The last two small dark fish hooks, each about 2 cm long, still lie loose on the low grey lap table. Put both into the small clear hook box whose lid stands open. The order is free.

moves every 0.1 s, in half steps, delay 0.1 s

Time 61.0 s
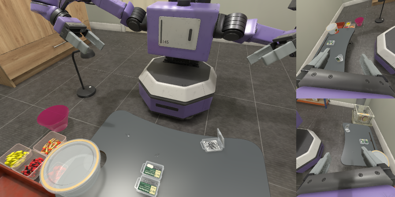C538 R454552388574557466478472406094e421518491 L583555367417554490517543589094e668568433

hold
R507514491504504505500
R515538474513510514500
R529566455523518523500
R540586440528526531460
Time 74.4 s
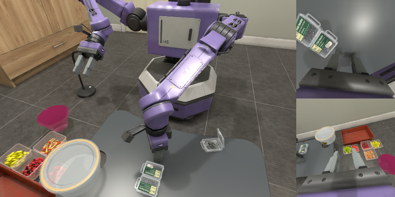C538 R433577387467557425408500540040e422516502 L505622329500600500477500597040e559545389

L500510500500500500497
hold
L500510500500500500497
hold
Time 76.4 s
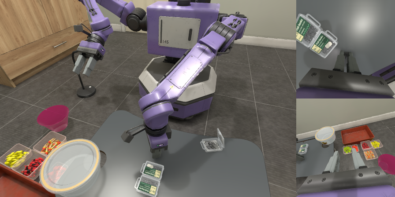C538 R433577387467557425408500540040e422516502 L505622329500600500477500597014e559546389

L502510499500500500497
hold
hold
hold
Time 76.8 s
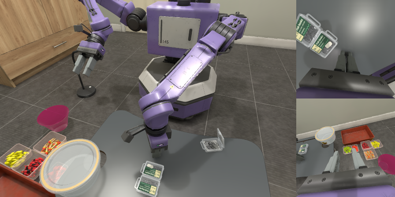C538 R433577387467557425408500540040e422516502 L505622329500600500477500597010e559546389

L500510500500500500497
hold
hold
hold
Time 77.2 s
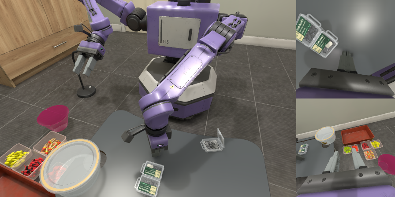C538 R433577387467557425408500540040e422516502 L505622328500600500477500597001e559546389

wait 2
L502480510500506496500
L511452517500512489500
L543428525499528477500
L582424528498540464500
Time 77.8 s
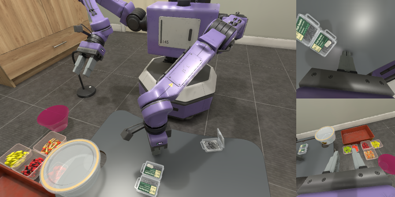C538 R433577387467557425408500540040e422517502 L506619330503600500480501598001e559542390

L613440526497550456500
L632456520495552452500
L640472512497552451500e531418526
L637486510497550451500e528434525
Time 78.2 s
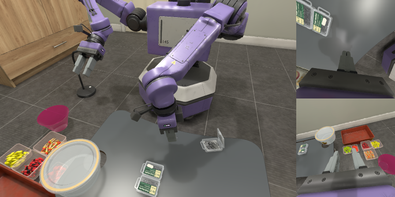C538 R433577387467557425408500540040e422516502 L522608334525597493508505600001e563524394

L617496509498544460500e521452519
L591504509499534468500e513466516
L555508507500522478500e505482511
L530508505499512487500
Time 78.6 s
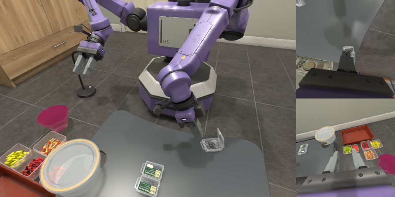C538 R433577387467557425408500540040e422516502 L545607336546587481537501593001e568513398

hold
L504502500
hold
L501502502
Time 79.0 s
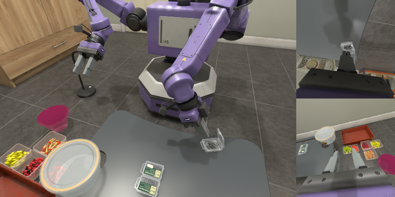C538 R433577387467557425408500540040e422516502 L547608336548585479540500592001e567513398

hold
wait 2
L506512500495508489500
L513524499490514481500
L521534498486518471500
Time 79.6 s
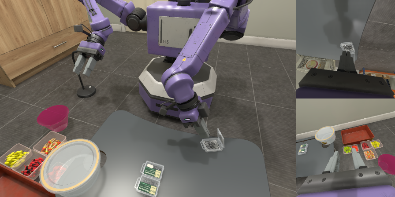C538 R433577387467557425408500540040e422516502 L548609337550583476542500591001e565514399

L528534495484518472500
L528530495489514479500
L526526494
L520520496
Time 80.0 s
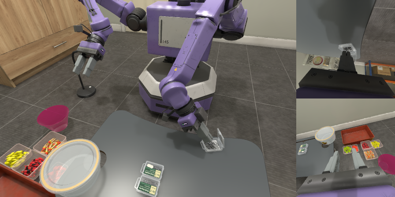C538 R433577387467557425408500540040e422516502 L552614336559573465550500586001e559516401

L514516498500500500508
L508508499e508502492
hold
hold
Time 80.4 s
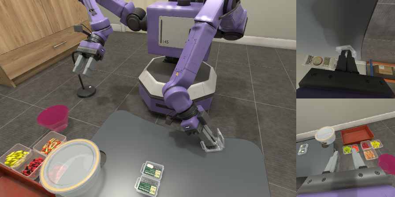C538 R433577387467557425408500540040e422516502 L555617335560572464551500586007e559518400

hold
hold
L477476503
L458450513
L453422542
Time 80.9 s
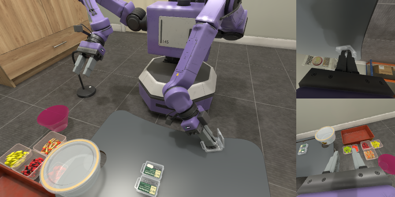C538 R433577387467557425408500540040e422516502 L554617335560572465551500586007e559518400

L466410573500500500533e513432555
L488410599e526416567
L502416608e535416572
L511430597e530430570
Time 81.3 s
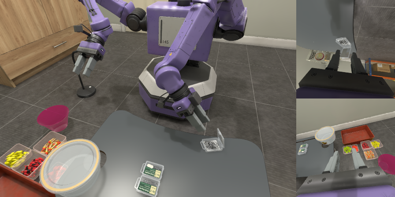C538 R433577387467557425408500540040e422516502 L547600349559572464552500586040e562503413

L511448578e524448557
L507470547
L503486523
hold
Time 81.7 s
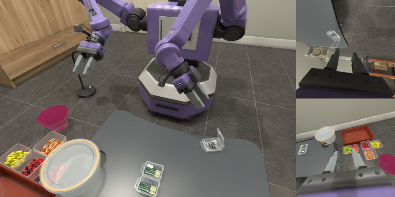C538 R433577387467557425408500540040e422516502 L549592360559572464552501586040e565497420

hold
hold
hold
hold
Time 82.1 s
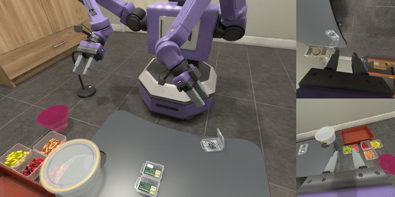C538 R433577387467557425408500540040e422516502 L549591361560572464551500586040e565496421

hold
hold
hold
hold
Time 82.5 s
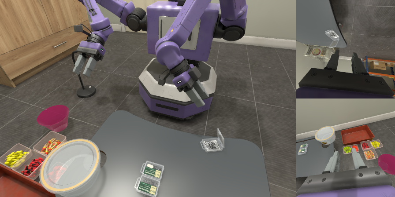C538 R433577387467557425408500540040e422516502 L549592361560572464551500586040e565496421

done
